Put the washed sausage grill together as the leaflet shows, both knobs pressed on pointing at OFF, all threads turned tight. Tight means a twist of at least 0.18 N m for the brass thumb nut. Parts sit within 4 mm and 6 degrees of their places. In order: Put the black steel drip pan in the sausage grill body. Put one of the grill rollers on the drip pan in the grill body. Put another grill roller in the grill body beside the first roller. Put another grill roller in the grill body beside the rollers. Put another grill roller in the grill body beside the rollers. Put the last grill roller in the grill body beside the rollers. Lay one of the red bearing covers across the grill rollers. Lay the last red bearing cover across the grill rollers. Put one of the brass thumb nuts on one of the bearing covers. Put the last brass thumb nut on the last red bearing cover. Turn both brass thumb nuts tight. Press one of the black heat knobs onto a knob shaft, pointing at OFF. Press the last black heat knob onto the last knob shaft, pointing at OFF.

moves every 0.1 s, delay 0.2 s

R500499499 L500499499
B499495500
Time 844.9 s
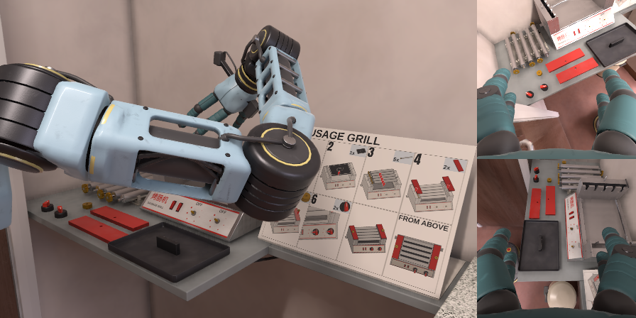C514 R486535468445566551564493577112t519434631i519566631m481566631r481434631e512534372 L364535494563564544544517412112t519566631i519434631m481434631r481566631e287552434

L499500499 B495483500
B492469500
R504500494 B490463500
B491467500
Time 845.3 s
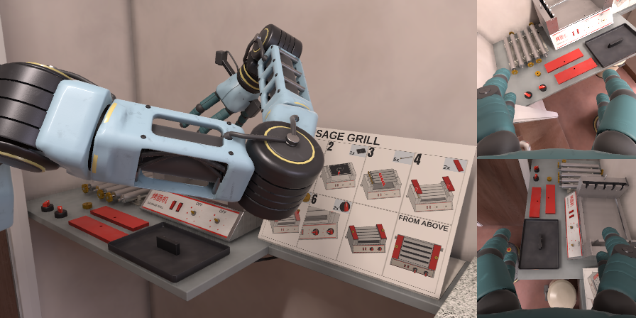C514 R488534467445567551563494577112t519434631i519566631m481566631r481434631e514534370 L366536492563564544544516412112t519566631i519434631m481434631r481566631e289552433

B495481500
hold
hold
hold
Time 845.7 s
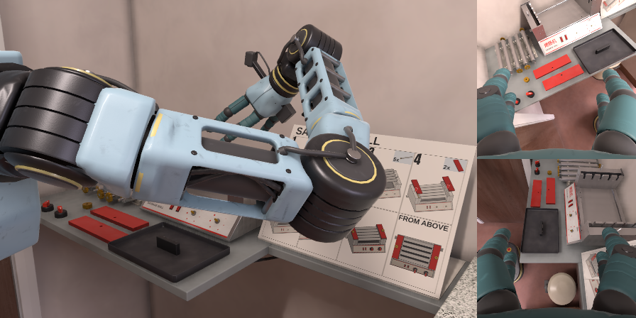C514 R501535456444565552564494577112t519434631i519566631m481566631r481434631e524534362 L379534482562564544544518412112t519566631i519434631m481434631r481566631e300552424

R501499497
L505496493
hold
hold
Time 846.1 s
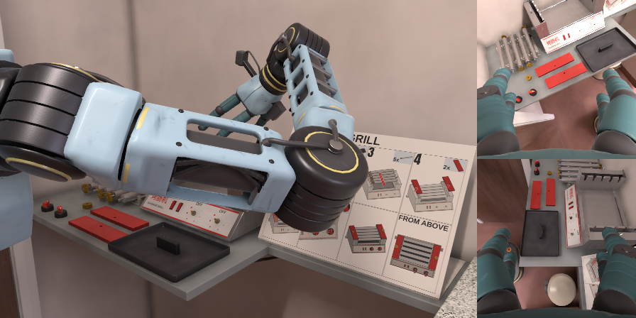C514 R497534459445566551563493577112t519434631i519566631m481566631r481434631e524534362 L375535485563564544544517412112t519566631i519434631m481434631r481566631e299552424

hold
hold
hold
hold
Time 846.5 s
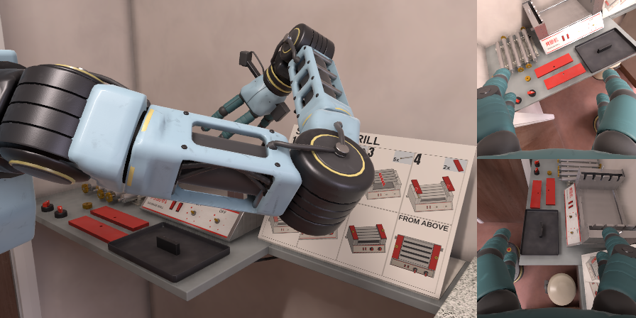C514 R498535458445566551564494577112t519434631i519566631m481566631r481434631e524534362 L376535484563564544544517412112t519566631i519434631m481434631r481566631e299552424

hold
hold
R499497499 L499498499
R499493499e500493501 L499493499e500493501
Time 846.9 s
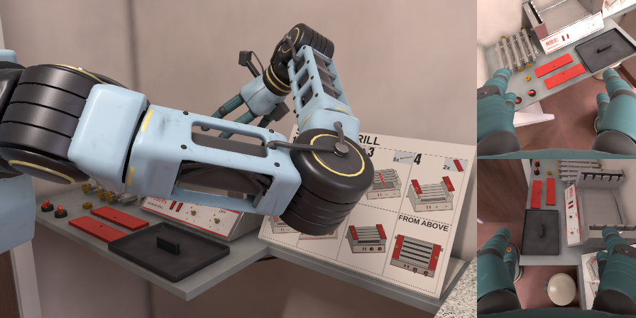C514 R498535458445566551564493577112t519434631i519566631m481566631r481434631e524534362 L376535484563564544544517412112t519566631i519434631m481434631r481566631e299552424

R499486499e500486501 L499486499e500485500
R500478499e500478501 L500478499e500478500
R500472499e500474502 L500471499e499472502
R500467499e500472503 L500467499e499468504
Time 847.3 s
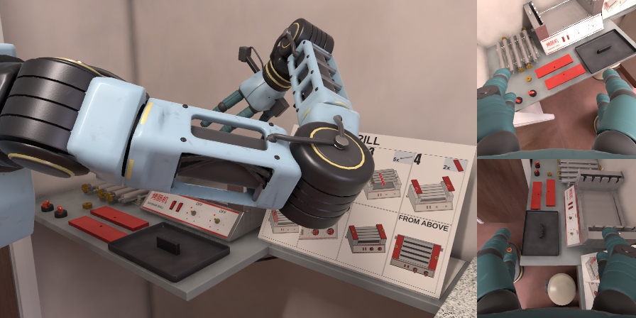C514 R498532458445566551564494577112t519434631i519566631m481566631r481434631e524532362 L376532484563564544544517412112t519566631i519434631m481434631r481566631e299551425

R499467499e500471503 L499467499e499468504
R499469499e500472502 L499469499e499470502
R499473499e500473501 L499473499e500473500
R500473498e500474501 L500473499e500473500
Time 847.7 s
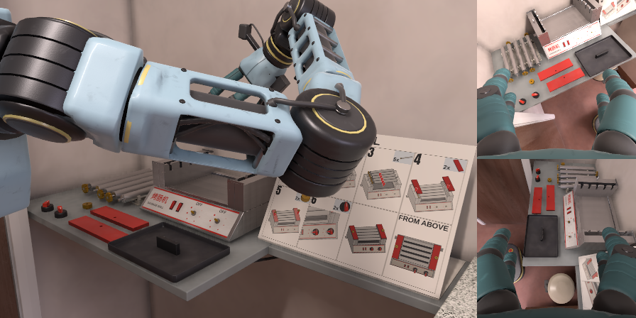C514 R498521458445566551564494577112t519434631i519566631m481566631r481434631e524523363 L376522484563564544544517412112t519566631i519434631m481434631r481566631e299541425

R500473498e500474501 L500473498e500473500
R500472498e500473501 L500472498e500472501
R499474499e500474501 L499474499e500474500
R499474499e500474501 L499474499e500474500
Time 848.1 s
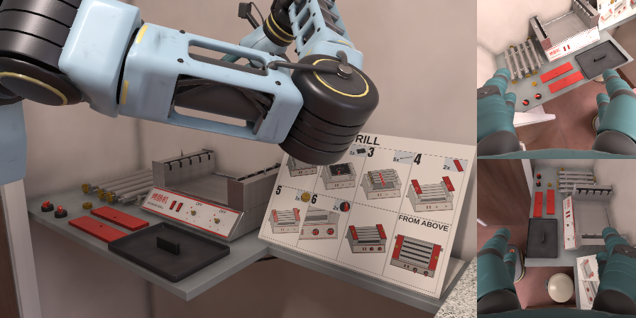C514 R498512458445566551564494577112t519434631i519566631m481566631r481434631e524514363 L376513484563564544544517412112t519566631i519434631m481434631r481566631e299532426

R499474499e500474501 L499474499e500474500
R500473499e500474501 L500473499e500473500
R500472499e500473501 L500472499e500472500
R500472499e500472501 L500472499e500472500
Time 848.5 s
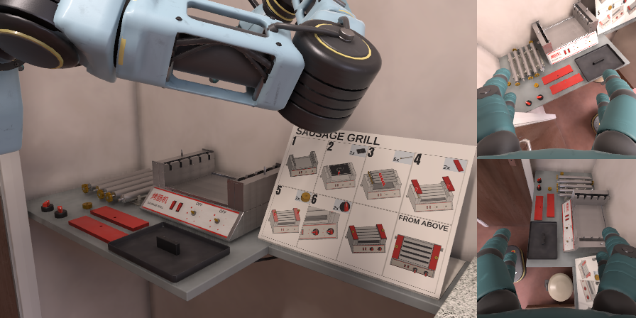C514 R498504458445566551564493577112t519434631i519566631m481566631r481434631e524505363 L376504484563564544544517412112t519566631i519434631m481434631r481566631e299523425

R500473499e500473500 L499473498e500473499
R500477498e500474499 L499477498e500476497
R499483498e500479499 L499483499e501481496
R499490498 L500490499
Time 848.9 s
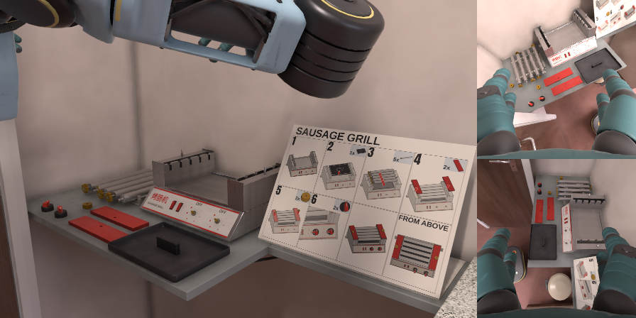C514 R498495458445566551564493577112t519434631i519566631m481566631r481434631e524496363 L376495484563564544544517412112t519566631i519434631m481434631r481566631e299514425

hold
hold
hold
R495505504500502504500t500506500i500494500m500494500r500506500 L513502491492501492500t500494500i500506500m500506500r500494500
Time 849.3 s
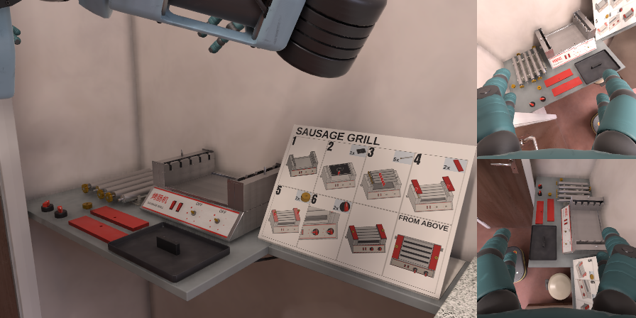C514 R498492458445566551563493577112t519434631i519566631m481566631r481434631e524491362 L376492484563564544544517412112t519566631i519434631m481434631r481566631e299509424

R490512508500504509500t500512500i500488500m500488500r500512500 L526504482483502484500t500488500i500512500m500512500r500488500
R485519512500507513500t500512500 L537504474475503477500t500488500i500512500m500512500r500488500
R483522514500508515500t500511500i500489500m500489500r500511500 L541502471470503474500t500489500i500511500m500511500r500489500
R480525516499510518500t500511500i500489500m500489500r500511500 L541499470467503473500t500489500i500511500m500511500r500489500
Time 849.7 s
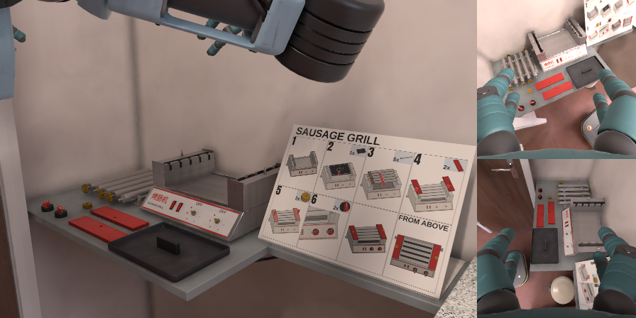C514 R496494460443563552566497575100t519442632i519558632m481558632r481442632e524492362 L382493481570561537544503410100t519558631i519441631m481441631r481559631e300511424

R478526516499511521500t500511500i500489500m500489500r500511500 L539497470465503473500t500489500i500511500m500511500r500489500
R477527515499512523500t500511500i500489500m500489500r500511500 L536494471464502474500t500489500i500511500m500511500r500489500
R478526513499513524500t500511500i500490500m500490500r500510500 L533491472462502475500t500489500i500511500m500511500r500489500
R479524512498513524500t500511500i500489500m500489500r500511500 L530488473461502476500t500489500i500511500m500511500r500489500
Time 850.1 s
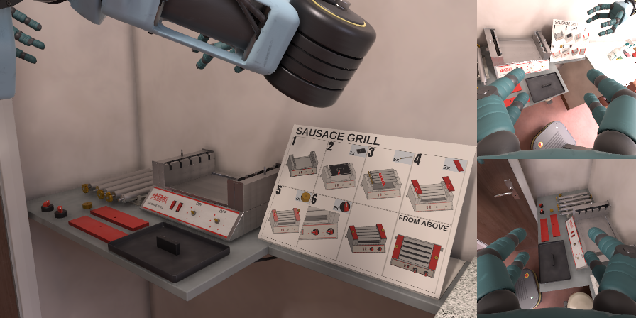C514 R490502466437551558573514567074t519456631i519546632m481546632r481454632e522498361 L396493472588546515536458416074t519544631i519454631m481454631r481546631e305517424

R480522510497513524500t500512500i500489500m500489500r500511500 L527486476460502477500t500489500i500511500m500511500r500489500
R482520508497513524500t500507500i500489500m500489500r500511500 L524486479460501479500t500488500i500512500m500512500r500488500
R484519507497513524500t500506500i500494500m500494500r500506500 L521485483459501481500t500488500i500512500m500512500r500488500
R486517505496513524500i500495499m500495499r500506499 L518485486459502483500t500494500i500511500m500511500r500489500
